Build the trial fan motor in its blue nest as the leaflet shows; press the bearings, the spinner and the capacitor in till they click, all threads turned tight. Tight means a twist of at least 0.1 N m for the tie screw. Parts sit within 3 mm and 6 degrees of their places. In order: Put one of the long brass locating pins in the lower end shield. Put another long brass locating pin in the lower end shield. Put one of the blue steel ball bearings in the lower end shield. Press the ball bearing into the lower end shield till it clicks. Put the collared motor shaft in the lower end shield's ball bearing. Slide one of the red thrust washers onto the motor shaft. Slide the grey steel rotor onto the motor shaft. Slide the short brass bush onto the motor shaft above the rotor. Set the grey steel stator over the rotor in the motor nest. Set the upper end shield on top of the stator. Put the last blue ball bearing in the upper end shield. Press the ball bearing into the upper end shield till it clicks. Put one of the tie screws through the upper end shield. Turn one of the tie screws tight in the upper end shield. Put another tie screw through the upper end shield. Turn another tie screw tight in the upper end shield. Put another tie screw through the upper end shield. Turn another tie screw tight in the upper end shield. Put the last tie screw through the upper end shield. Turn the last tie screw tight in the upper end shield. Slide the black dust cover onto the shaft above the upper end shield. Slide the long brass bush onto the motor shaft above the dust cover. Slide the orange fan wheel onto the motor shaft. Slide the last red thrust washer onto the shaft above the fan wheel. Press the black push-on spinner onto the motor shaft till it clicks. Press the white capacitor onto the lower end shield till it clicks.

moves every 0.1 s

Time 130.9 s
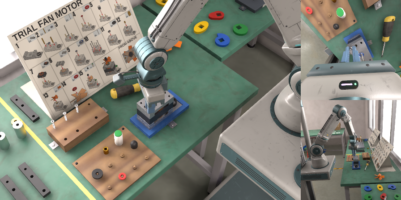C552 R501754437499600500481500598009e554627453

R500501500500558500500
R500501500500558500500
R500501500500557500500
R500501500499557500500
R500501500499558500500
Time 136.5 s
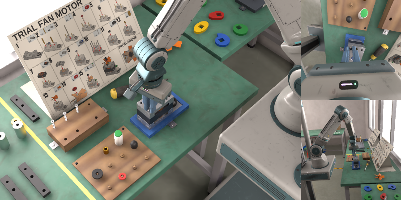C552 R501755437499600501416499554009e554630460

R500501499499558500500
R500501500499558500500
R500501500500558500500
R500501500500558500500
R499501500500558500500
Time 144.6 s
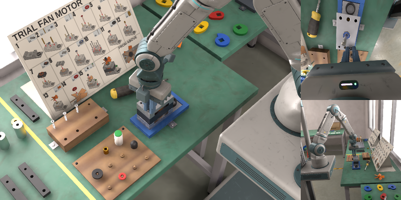C552 R500755437499600500583501444009e550624427

R501502500500450500500
R501501501500442500500
R500500501500442500500
R500500500500441500500
R500500500500445500481
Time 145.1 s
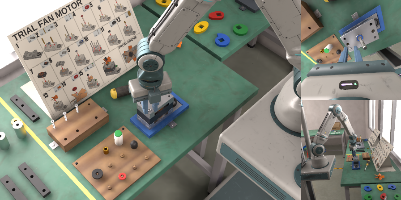C552 R501755437499600500591500542019e551624436

R500500500500466500500
hold
R500500500500499500500
R500500500500504500500
R500500500500522500500
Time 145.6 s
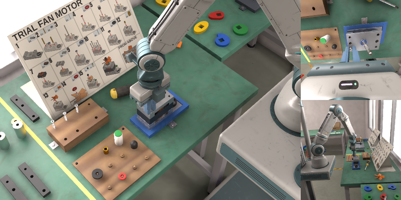C552 R500755437499600500575500566010e551624439

R500500500500541500500
R500500500500550500500
R501500500500551500500e498500487
R501500500500548500500
R501500501499544500500
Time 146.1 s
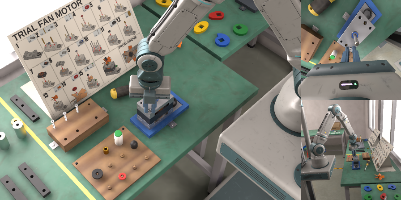C552 R500755437499600500599501486010e551624431

R501500500499540499500
R501500500500536499500
R501500500500532500500
R501500500500527500510
R501500500500516499509
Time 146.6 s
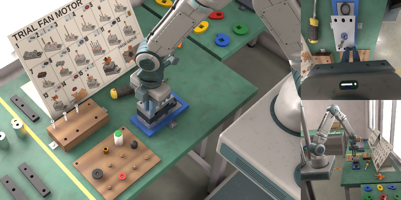C552 R500755437499600500571501429010e550624425

hold
hold
hold
hold
R499493500
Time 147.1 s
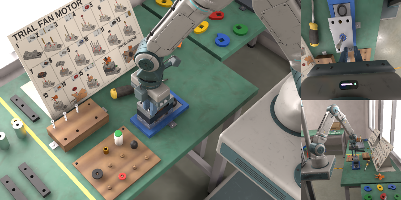C552 R501755437500600500568500426019e550624425

R498487501500498501500
R497488501500491501500
R495492501500482500500
R488495502500473500500
R482496503500467500500
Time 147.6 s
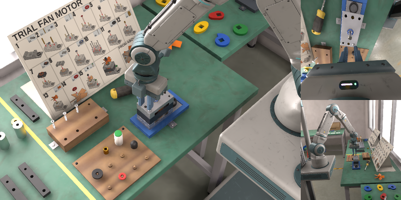C552 R496750438499600500587501451019e552623427

R477498504500465500500
R472500504500466500505
R473502504500469500500
R475504504500472500500
R475504505500471500500
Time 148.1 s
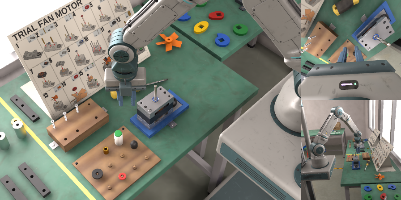C552 R483751441500600500600500509024e545628433

R474505505500467500500
R473505505500465501500
R472505505500464501500
R473505505500464500500
R472505505500464500500
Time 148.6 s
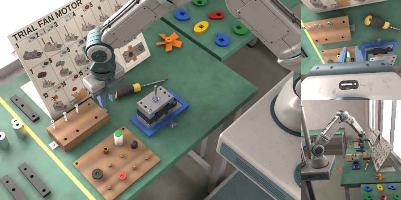C552 R468753443501600500572500569024e536638441

R472505504500464501500
R472505504500464501500
R473505505500464501500
R473505505500465501500
R473505505500466501500
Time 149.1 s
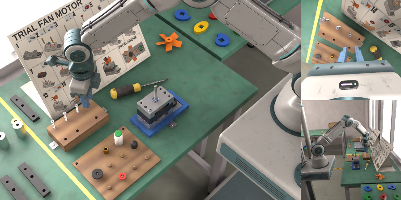C552 R453756446500600500513500599024e529650448

R475505504500467500500
R481504504500475500500
R487502503500483501500
R494500501500491501500
hold
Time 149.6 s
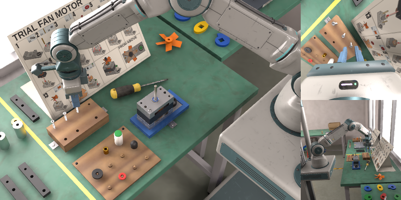C552 R445758447500600500478500598024e524660451

hold
hold
R499508500
R499514500500501500500
R499514500e497509503
R500508500
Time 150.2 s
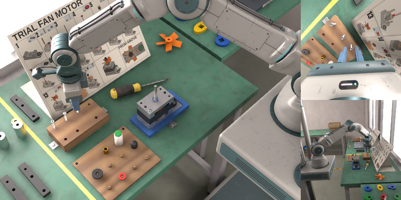C552 R444762447500600500479500598024e523662452

hold
hold
R500500500500500500476
R500500500
hold
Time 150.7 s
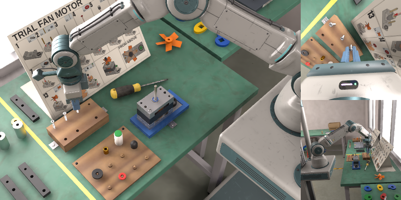C552 R445763447500600500479500598009e522663452

hold
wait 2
R500491500
R500481500
R500472500
R501468500
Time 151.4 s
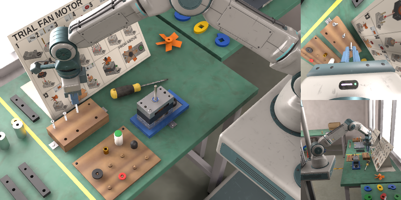C552 R444754447499600500479500598009e524659452

R503471500500498500500
R507477501500495500500
R514484503500487500500
R521489504500479500500
R528492505500471500500
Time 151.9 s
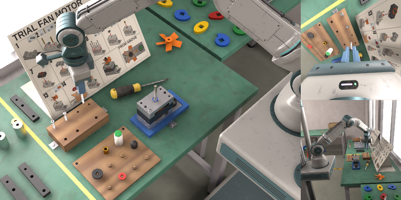C552 R452744448499600500456500590009e531650454

R532493506501467500500
R534492507501466500500
R535492506500466499500
R535492506500465499500
R534493507500465500500e527485518
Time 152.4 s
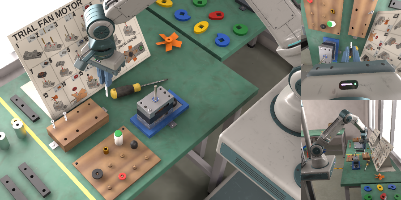C552 R470740451499600501410499544009e545638462

R534493506500466500500
R535493506500466499500
R535492506500465499500
R534493506500466500500
R530494506500470500500
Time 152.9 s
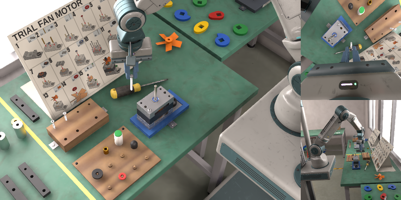C552 R489737454499600500402499482009e560630469

R527494505500474500500
R527495505500475500500
R530496506500474500500
R527499505500474500500
R522502504500478499500
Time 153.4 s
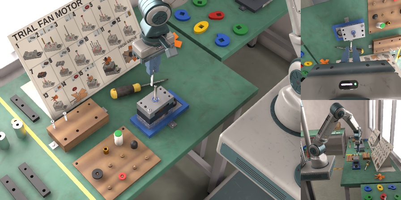C552 R504735457499600500422499438009e574626472

R517505503500487499500
R514506503
R509504502
R503502501500500500500
hold
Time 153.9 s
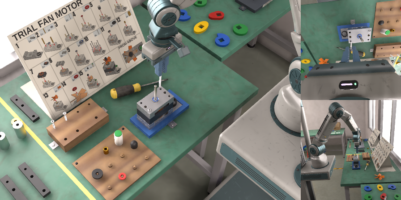C552 R509737458499600500426500432009e578625473

hold
hold
R500502500
R500505500500500499500
R501506500500500498500
R500505500
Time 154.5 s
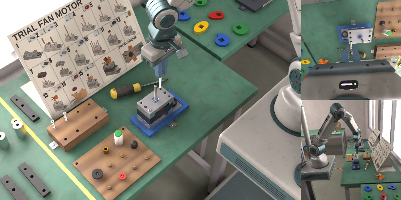C552 R509739458501600500426501432009e576626474

R500505500
R500505500
R500506500
R500506500
R500505500
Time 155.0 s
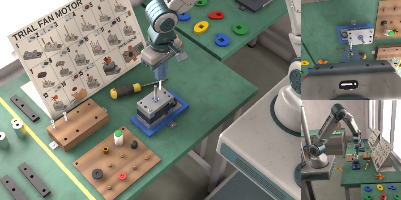C552 R509742458501600500426501432009e574627475

R500505500
R500506500
R500506500
R500505500
R500505500
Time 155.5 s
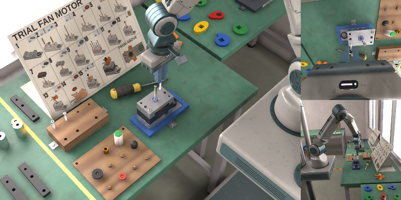C552 R509745458501600500426501432009e572629476

R500506500
R500506500
R500505500
R500505500
R500506501
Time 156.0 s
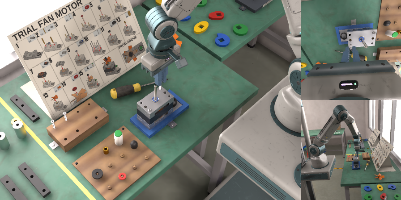C552 R509748458501600500426501432009e570630477

R500506501
R500505500
R500505500e497505504
R499506500
R500506500
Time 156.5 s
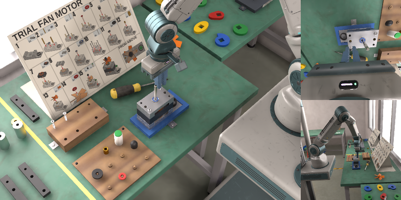C552 R509751458501600500426501432009e569632478

R499505500
R499506500
R500506501
R500506501
R500505501
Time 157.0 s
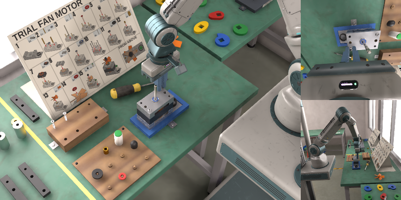C552 R509754458502600500427501432010e567634479

R499503501
hold
R500500501
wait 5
R499500501500524501500
R500500501501548502500
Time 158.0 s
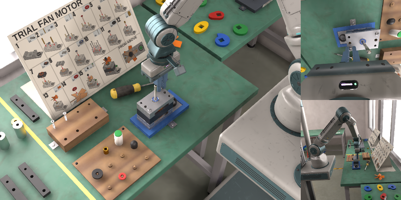C552 R509755458501600499418500443009e566633478

R500500501501556501500
R500500501500557500500
R500501501500557500500
R500501501500557500500
R500501501500557500500
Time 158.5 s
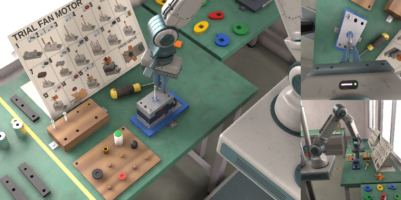C552 R509755458499600500410499544009e563627465

R500501501500557500500
R500501501500557499500
R500501501500557499500
R500501501500556500500
R500501501500556500500
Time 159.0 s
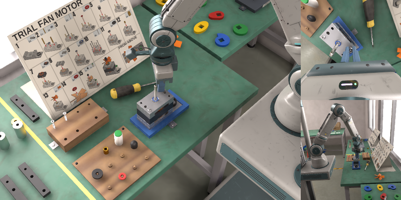C552 R509755458500600500485500599009e559624454

R500501501500557500500
R500501501500557500500
R500501501500557500500
R500501501499557500500
R500501501499556500500
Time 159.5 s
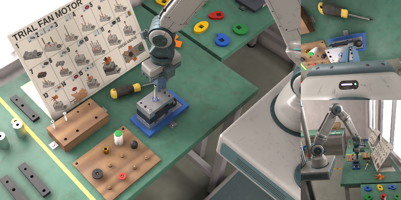C552 R509754458499600500586501551009e556623444

R500501501500556500500
R500501501500557500500
R500502501500557500500
R500502501500556499500e494502485
R500502501500553499500
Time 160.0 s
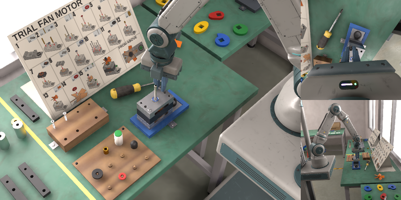C552 R509754458499600500586501450009e553623436

R500502500500533500500
R500501500500511500500
hold
R500501501500500500500
R500501501500496500510
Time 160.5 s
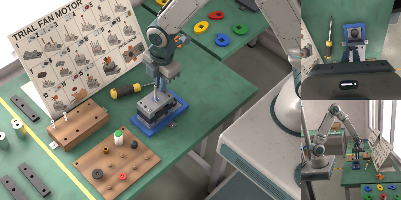C552 R509754458499600500568500426009e552623433

R500501501500476500500
R500500500501454500500
R501498500501445500500
R501499499500444500500
R500500500500444500500
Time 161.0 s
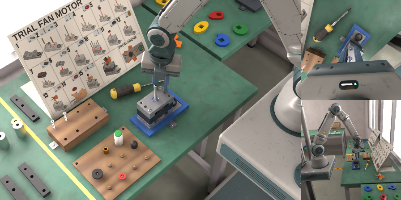C552 R509754458500600500600501495019e555623439

R500500500500444500500
R500500500500444500500
R500500500500444500500
R500500500500444500500
R500500500500444500500
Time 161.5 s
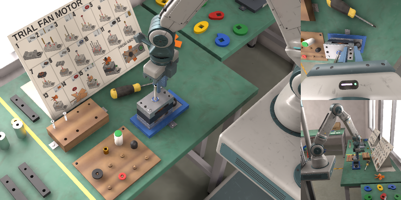C552 R509754458499600500553500585019e558623448

R500500500500445500500
R500500501500445500500
R500499501500444500500
R500499500500444500500e507504522
R500500500500444501500
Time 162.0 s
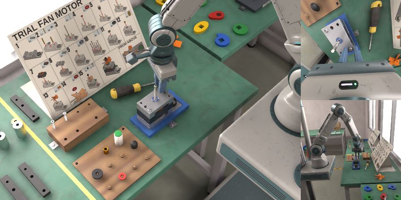C552 R509754458500600500452500588019e561625459

R500500500500444501500
R501500500501444500500
R500500500501444500500
R500500500500444500500
R500500501500445500500
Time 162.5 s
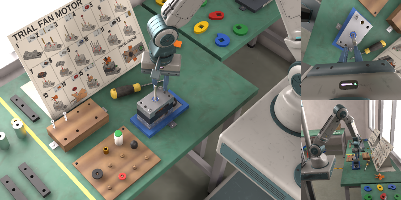C552 R509754458500600500400500501019e565628470

R500500500500445500500
R500500500500452500480
R500500500500492500500
R500500500500534500500
R501501500500555500500
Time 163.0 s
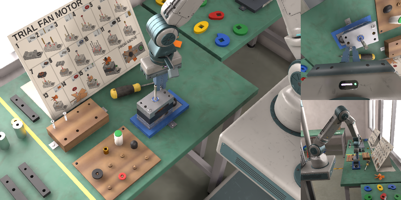C552 R509754458500600500406500466009e566630474

R500501500500559500500
R500501499500558500500
R500501499500558500500
R499501499500558500500
R499501499500558500500
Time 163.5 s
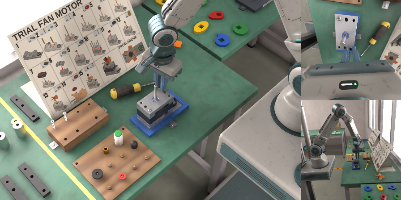C552 R509754458500600500427500568009e562625461

R499501500499558500500
R499501500499558501500
R498501500500558500500
R498501500500558500500
R498501501500558500500
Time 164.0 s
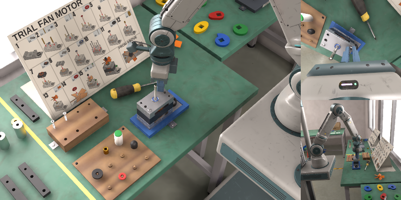C552 R509754458500600500527500596009e558623451

R498501501500558500500e494499485
R499501501500558500500
R499502501500558501500
R499502501501558500500
R499502502500558500500
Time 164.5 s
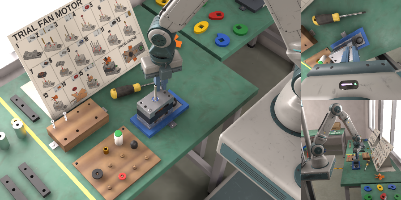C552 R509754458500600500598500521009e555623442

R500502502500558500500
R500502502500558500500
R500502502500559500500
R501502501500559499500
R501502501500558499500
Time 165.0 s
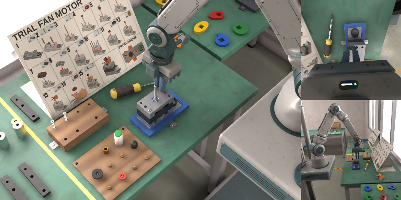C552 R508754458499600499563500422009e552623432

R501502501500558499500
R501502501500558499500
R502502501500554499500
R502502501500534499500
Re498501499
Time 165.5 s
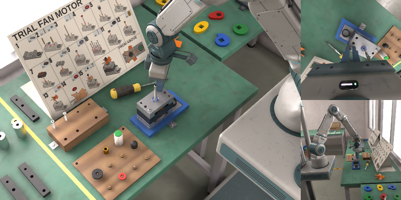C552 R508754458499600500474500403009e549625423

hold
hold
R500500500500500500500
hold
hold
hold
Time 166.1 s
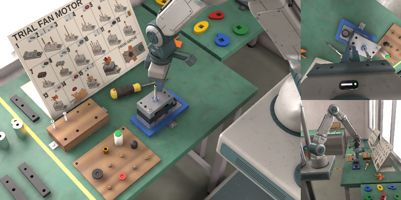C552 R508754458499600500472500404009e549625424

R501501500500476500510
R502502500500453500500
R501501500500445500500
R500500500500444500500
R500500500501444500500
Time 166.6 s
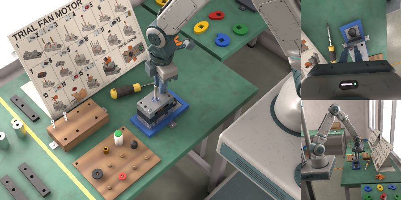C552 R509755458500600500556500417019e551624431

R500500500500445501500
R500499500500445500500
R500499501500445500500
R500500500500445500500
R500500500500445500500
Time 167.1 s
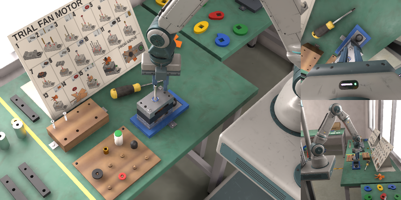C552 R509755458500600500600500507019e554623439

R500500500500444500500
R500500500500444500500
R501500500500445500500
R501500500500445500500
R500500500500445500500
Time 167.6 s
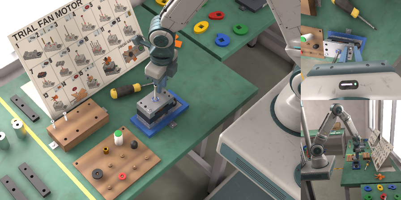C552 R509755458500600500553500585019e557623448

R500500501500445500500e507503521
R500500501500445500500
R500500500500445500500
R500500499500445500500
R500500500500445501500
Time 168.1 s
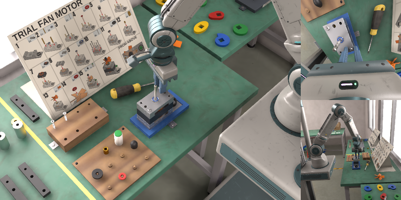C552 R509755458500600500453500588019e561625459

R500500501500445501500
R500500500501444500500
R500499500501444500500
R500500500500445500500
R501500501500445500500
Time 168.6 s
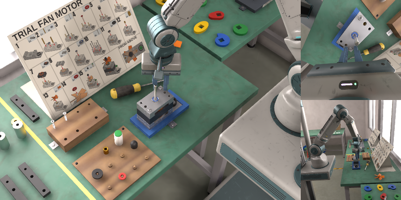C552 R509755458500600500400500493019e564629469

R500500500500453500481
R500500500500492500500
R500500500500535500500
R500500500500555500500
R500500500500558500500
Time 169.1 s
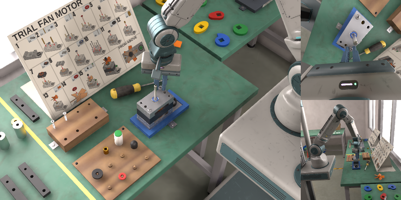C552 R509755458500600500402500521009e564628468

R500501500500558500500
R500501500500558500500
R499501500500558500500
R499501500499558500500
R499501500499558500500e494497485
